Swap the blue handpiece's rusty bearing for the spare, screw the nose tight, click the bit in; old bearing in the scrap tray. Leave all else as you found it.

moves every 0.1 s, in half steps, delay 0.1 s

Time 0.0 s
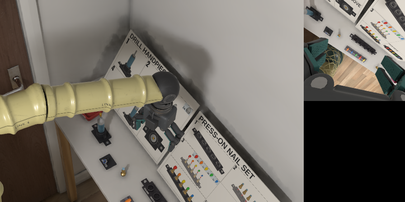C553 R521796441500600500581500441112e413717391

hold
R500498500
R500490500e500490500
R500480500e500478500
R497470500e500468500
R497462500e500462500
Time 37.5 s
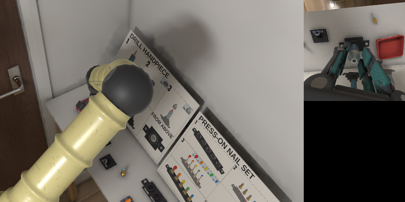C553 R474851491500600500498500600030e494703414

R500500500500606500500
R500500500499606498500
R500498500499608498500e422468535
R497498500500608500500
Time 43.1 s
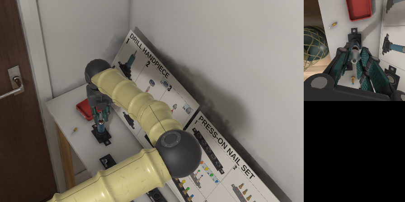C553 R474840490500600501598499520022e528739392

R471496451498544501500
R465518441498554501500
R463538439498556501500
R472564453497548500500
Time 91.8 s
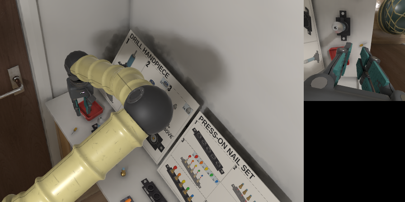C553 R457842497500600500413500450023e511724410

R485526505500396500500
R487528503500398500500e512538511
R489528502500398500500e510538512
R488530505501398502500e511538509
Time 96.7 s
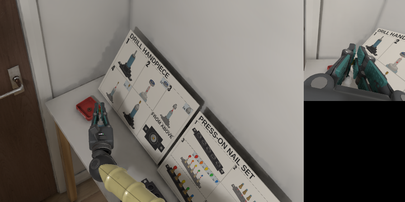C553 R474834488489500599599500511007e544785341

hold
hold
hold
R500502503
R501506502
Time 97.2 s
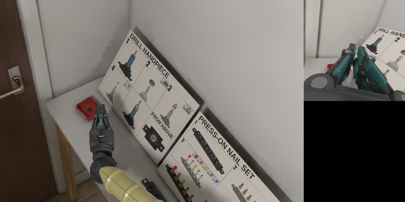C553 R474835488489500599599500511007e544786342

R501508502
R500508500
R497508500
R497508500
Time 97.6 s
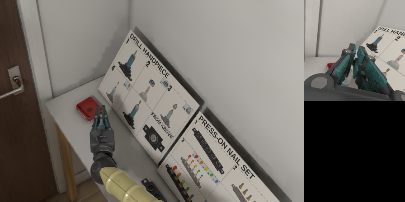C553 R474837488489500599599500511007e544786342

hold
hold
hold
R500506500
R500512500
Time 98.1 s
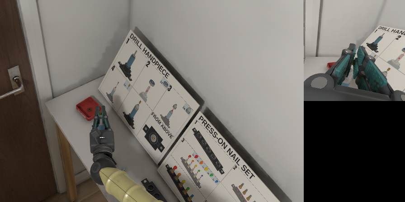C553 R474838488489500599599500511007e544787342

R500516500
R500516500
R498514501
hold
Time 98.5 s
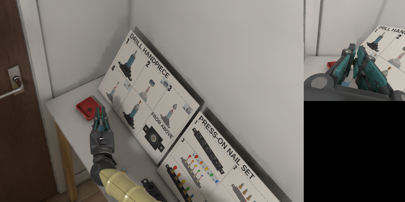C553 R474840488489500599599500511007e544788343

hold
R500502500
R500498500
R500496500
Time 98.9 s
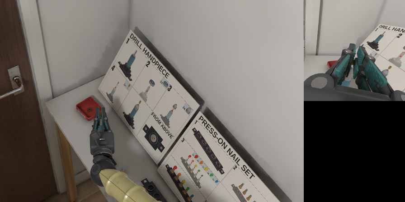C553 R474840488489500599599500511007e544788343

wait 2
R500498500
R500500500
R500502500
hold
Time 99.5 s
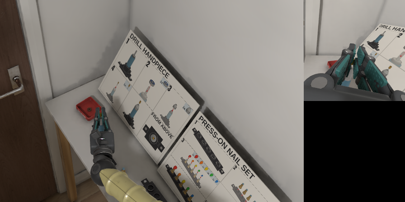C553 R474840488489500599599500511007e544788343

hold
R500502500500500500517
hold
hold
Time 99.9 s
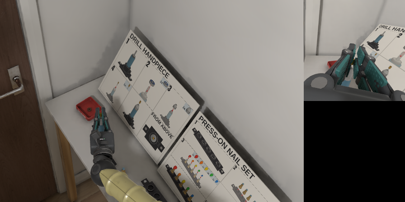C553 R474840488489500599599500511023e544788343

hold
R498496491500500500526
R501492473
R503484455500500500540e498496446
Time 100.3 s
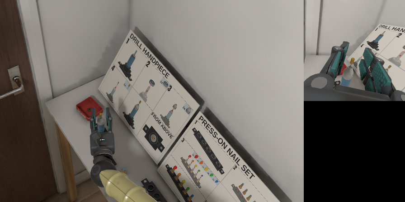C553 R475840485489500599599500511051e544788340

R506472445502500499540e497492432
R506462439502500499540e496482419
R506454437500500500526e491478413
R504458446e490482421
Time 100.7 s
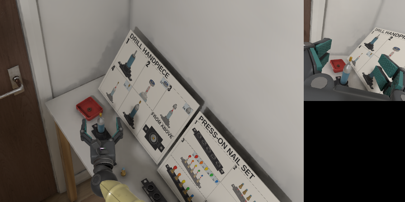C553 R476832472489500599599500511111e543784323

R501468462e490492443
R501484480e494496466
R502494493
hold
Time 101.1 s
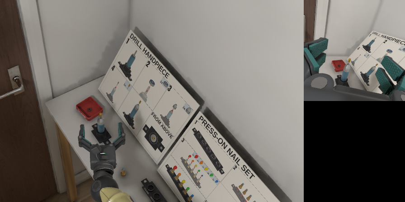C553 R477828467489500599599500511112e541783315

hold
hold
hold
hold
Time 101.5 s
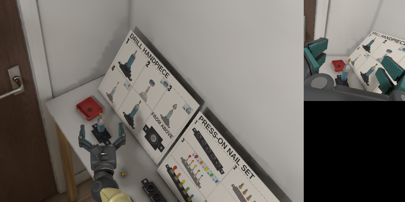C553 R477828467489500599599500511112e541783314

hold
hold
hold
hold
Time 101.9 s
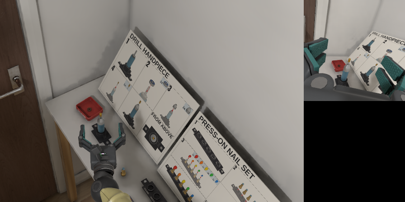C553 R477828467489500599599500511112e541783314

done
